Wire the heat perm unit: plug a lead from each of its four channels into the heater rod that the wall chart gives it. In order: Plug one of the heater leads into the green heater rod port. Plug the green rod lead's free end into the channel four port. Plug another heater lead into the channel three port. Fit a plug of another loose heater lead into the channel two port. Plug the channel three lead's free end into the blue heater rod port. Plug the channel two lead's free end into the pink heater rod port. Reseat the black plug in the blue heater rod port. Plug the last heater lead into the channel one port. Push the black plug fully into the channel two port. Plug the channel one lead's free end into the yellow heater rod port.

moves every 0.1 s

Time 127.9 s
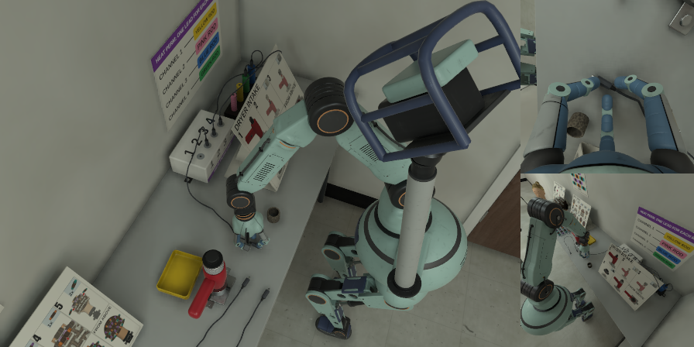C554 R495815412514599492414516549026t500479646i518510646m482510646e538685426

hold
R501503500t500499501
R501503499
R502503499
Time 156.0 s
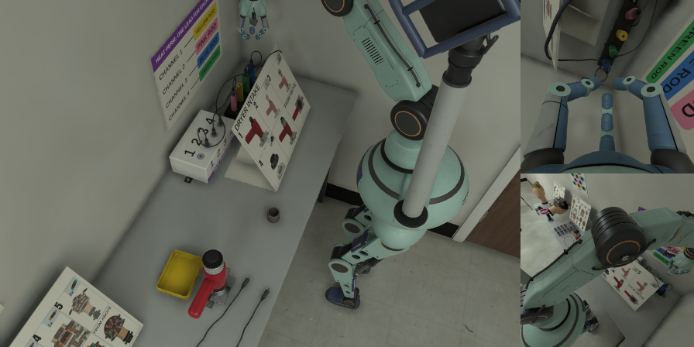C554 R495747577497600502411496546021t500480646i516509645m485508645e556666512

R506474442498487497500i502501501
R506487438498488496500m499501500
R506496435498488495500
R506503435498489494500
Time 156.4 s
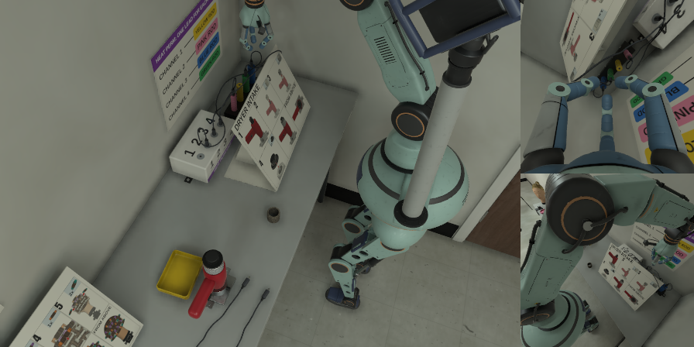C554 R498738548502600500403501526026t500479646i519511646m482510647e562652496

R506507434498489494500
R506511435498489495500
R506512436498490495500
R506513436499490495500
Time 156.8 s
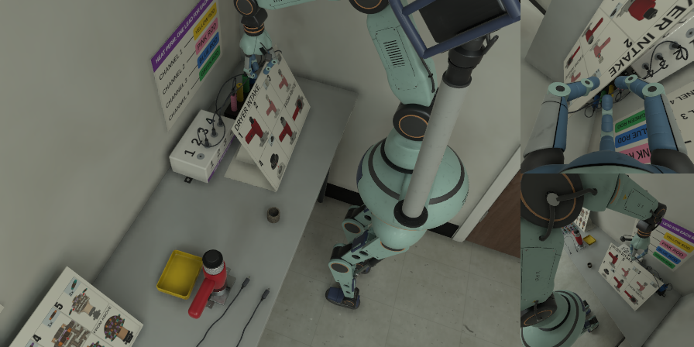C554 R500741523508600500401508512027t500479646i519511646m482511646e565645484

R506514436499490496500
R507514436499490496500
R507514437499490496500
R507513436499489496500
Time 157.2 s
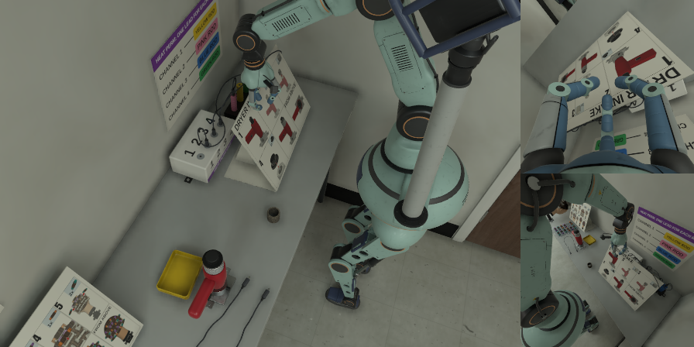C554 R503748492515599502401516495027t500479646i519511646m482511646e566643473

R507513435500488497500
R507513435500488498500
R507513435499488498500
R507513437499488498500
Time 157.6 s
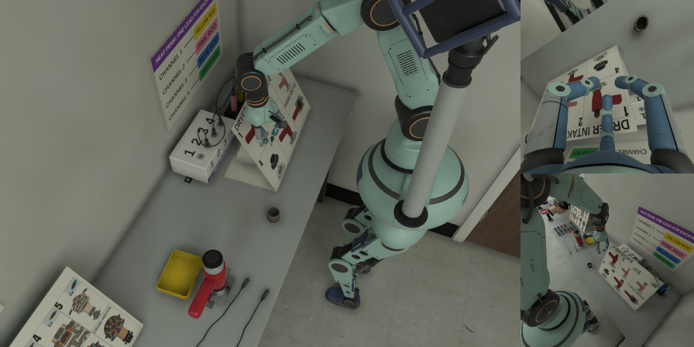C554 R506753464519598506405519477027t500479646i519511646m482511646e565642464

R506514437499488499500
R504516436499488500500
R503519436499487500500
R502522437499487500500
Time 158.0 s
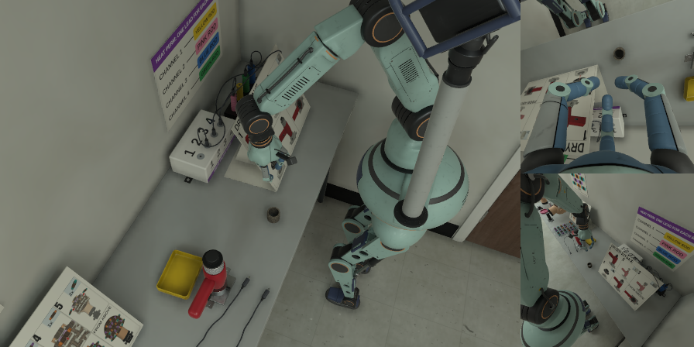C554 R508760437518598509411521459027t500479646i519511646m482511646e561645452

R500524438499487500500
R497527440498488501500
R496530441498488501500
R495532442498488501500
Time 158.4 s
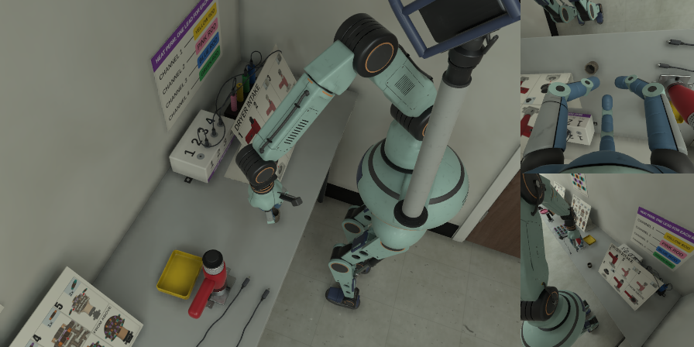C554 R507772411516598512420520443027t500479646i519511646m482511646e553654437

R493534443498488501500
R492536445498488501500
R492539446498489501500
R491541448498489502500
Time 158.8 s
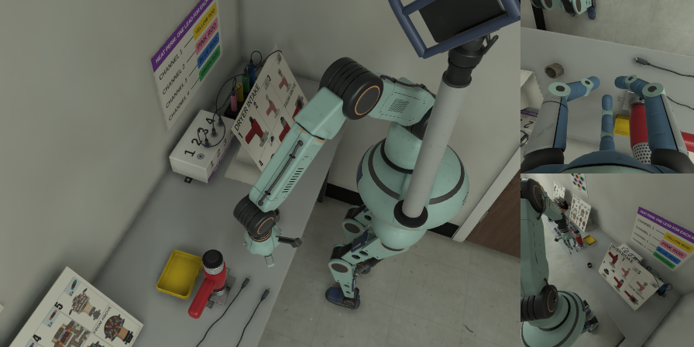C554 R504787387513598513432519429027t500479646i519511646m482511646e547669420

R491542451498488502500
R492538459498490501500
R493534469498492501500
R494527480498494501500
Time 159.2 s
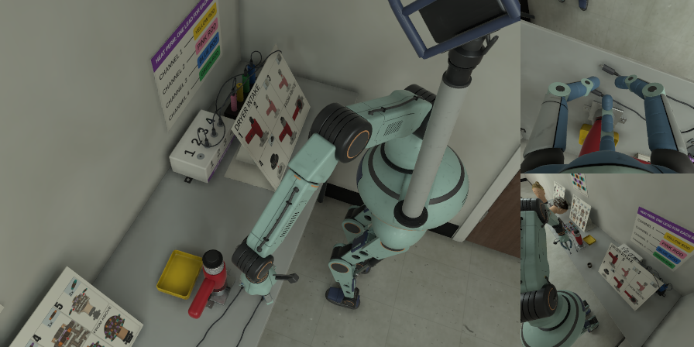C554 R501803369510599514443517420027t500479646i519511646m482511646e543687407

R496520488499495501500
R497512495
R499507498499499500500
hold
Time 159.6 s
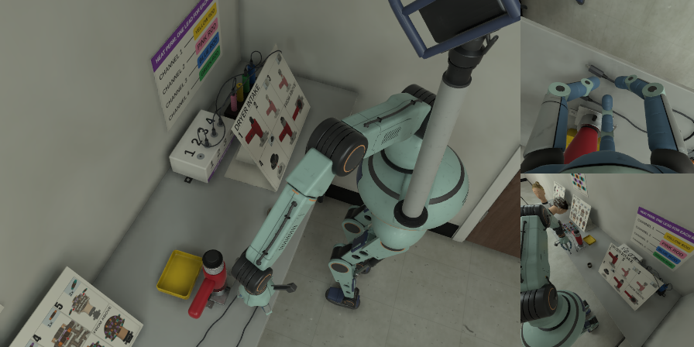C554 R500809365509599513447516417027t500479646i519511646m482511646e542693404

hold
hold
R502504504
R504508507
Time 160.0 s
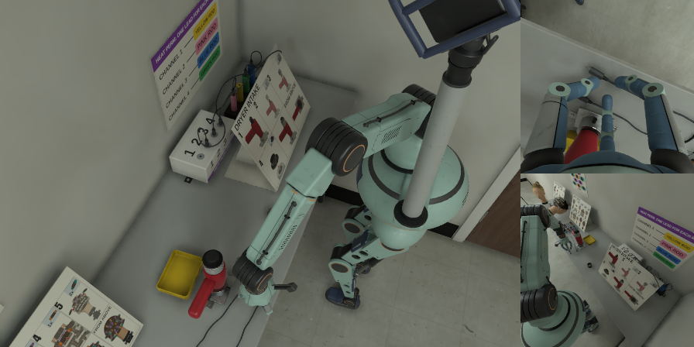C554 R501810366509599513447516417027t500479646i519511646m482511646e542693405

R505510508
R505509507500499500500
R504508505
R502507503
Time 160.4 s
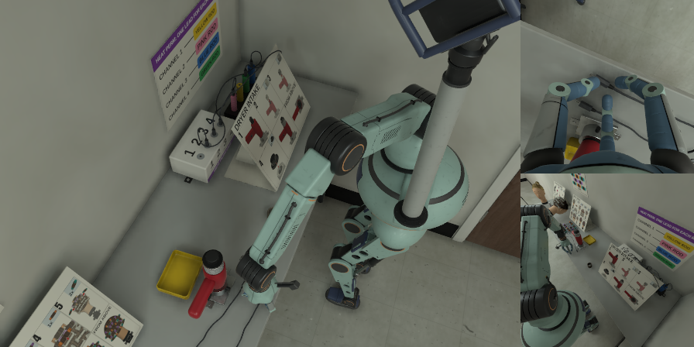C554 R502814369508599513448515416027t500479646i519511646m482511646e542693405

R500507502
R500506501
R500507500
R500507500t500499501
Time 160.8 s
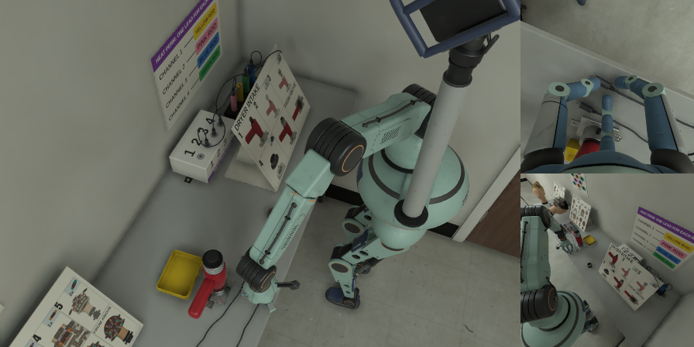C554 R502815369509599513448516416026t500480645i519511646m482511646e541694405

R500507501t500499502
R501507502t500498502
R501507502
R502507503
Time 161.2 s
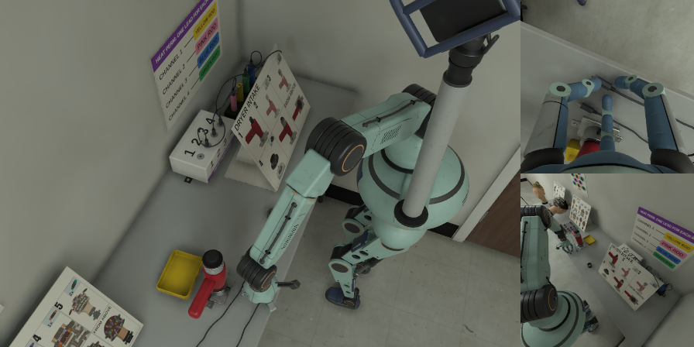C554 R503815370509599514448516416025t500481645i519511646m482511646e541693405

R502507503t500496503
R501507503t500496503
hold
hold
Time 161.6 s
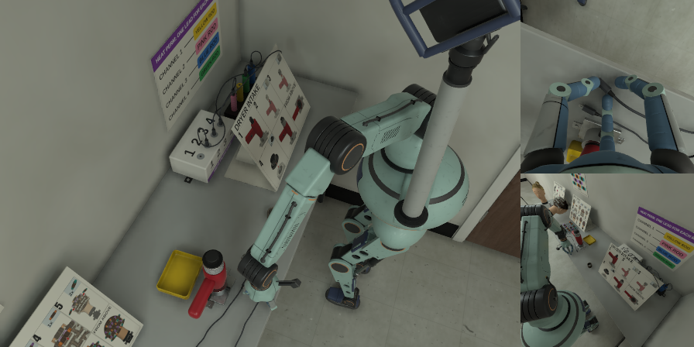C554 R503815371509599513448516416026t500479647i519511646m482511646e541693405

R500505500
hold
Rt500500501i496498500m504498500
Rt500501500
Ri496498500m504498500
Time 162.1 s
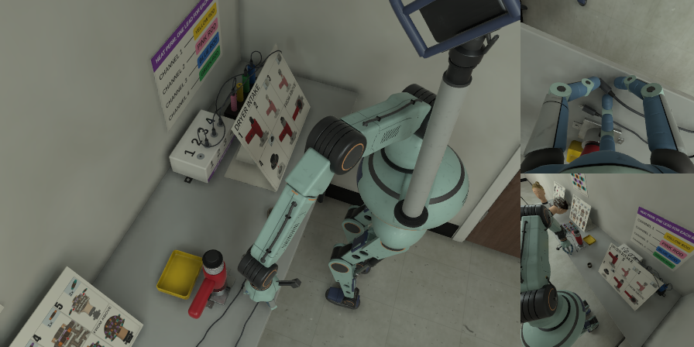C554 R503815371509599513448516416023t500479647i516510647m484510647e541693405

Ri496497500m504497500
Ri496497500m504497500
Ri496497500m504497500
Ri495498500m500500499
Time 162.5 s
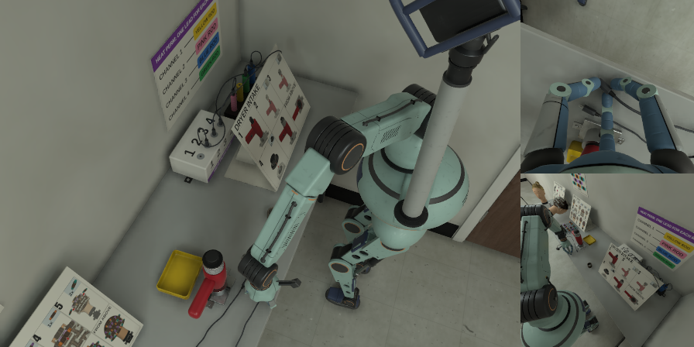C554 R503815371509599513448516416017t500480646i513507647m486508647e541693405

Ri495498500m500500499
Rt500502499i497498498m505498497
Rt500505498i494496496m510495496
hold
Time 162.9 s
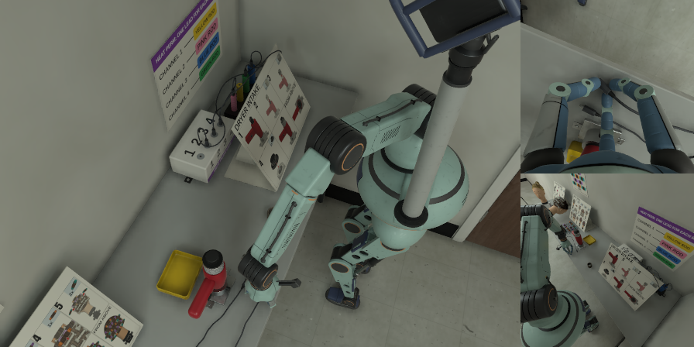C554 R503815371509599513448516416015t500480646i511506647m486507646e541693405

R500502500i494497496m508496497
R500499500
R500495501i493497496m508495496
R501490501t500506499i492496496m509494496
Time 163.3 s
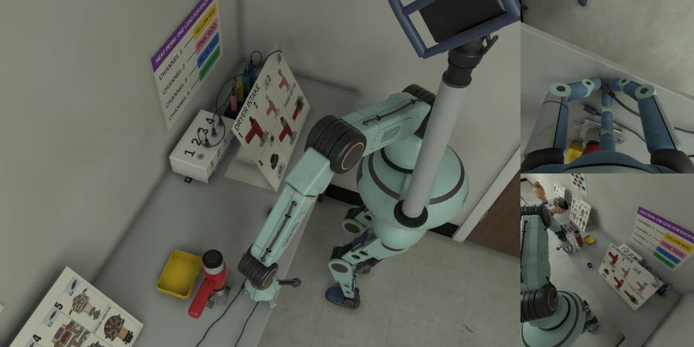C554 R503815371509599513448516416013t500481645i511505646m488506646e542692406

R501486502t500506498i491496495m510494495
R502485502t500506498m507496497
R501485501i495497497m505496497
R501488501t500507497
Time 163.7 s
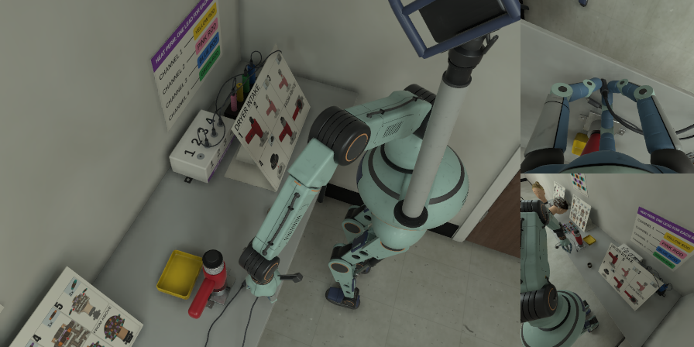C554 R504808372508599513448515416008t500482646i508504644m491505645e543687408

R500492500
R500496500
hold
Ri496496498m505495497
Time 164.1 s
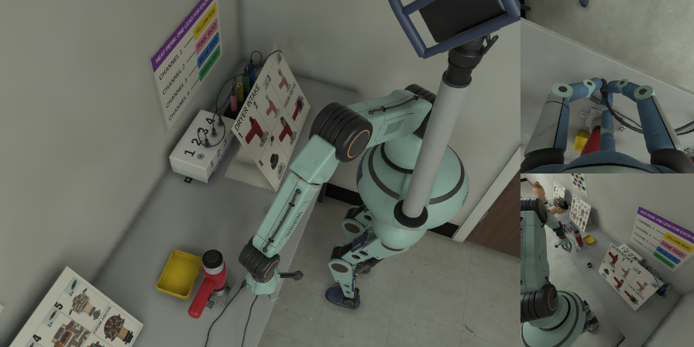C554 R504806372508599513448515416008t500482646i508504644m491505645e544685408

R500500500
hold
hold
R501487504500503500500t500509496i494494496m507494496
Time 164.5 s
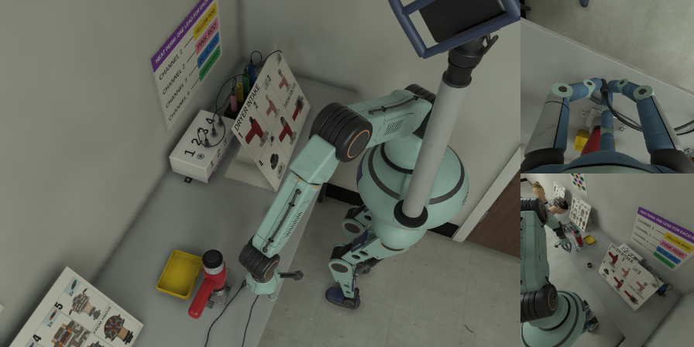C554 R504806372509599513448516416008t500482646i508504645m491505645e544685408

R503473511500506501500t500515492i486490490m514489490
R506464527500511500500t500518490i483488487m517487487
R508461542501515499500m518487487
R508460551502517499500
